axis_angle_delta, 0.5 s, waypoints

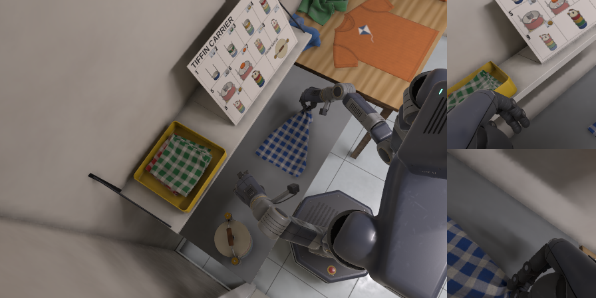R 434 -313 78, 4 10 -99, 100 2 4, 0, tips 14 38 125, 26 46 124, 6 50 125, -10 43 56, -22 42 51. L 392 175 403, 15 -24 -96, -95 24 -21, 29, tips 15 -25 124, 24 -69 125, 7 -69 125, -10 -40 66, -21 -39 60. Base. Camera 206 372 1484, 29 -21 -93, -82 -56 -13

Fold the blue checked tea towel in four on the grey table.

right position: 0.7 -6.1 -1.8; rotation: -0.43 0.48 -0.76 2.5; gripper: 0.0; thumb: 0.4 2.3 -0.9; index: -0.5 -0.8 -0.3; middle: -0.1 -1.0 -0.5; ring: 0.0 -0.1 0.0; little: 0.0 0.0 0.0
left position: 0.0 0.0 0.0; gripper: 2.9; thumb: 0.0 0.0 0.0; index: 0.0 0.0 0.0; middle: 0.0 0.1 0.0; ring: 0.0 0.0 -0.1; little: 0.1 0.0 -0.1
base: 0.0 0.0 0.0
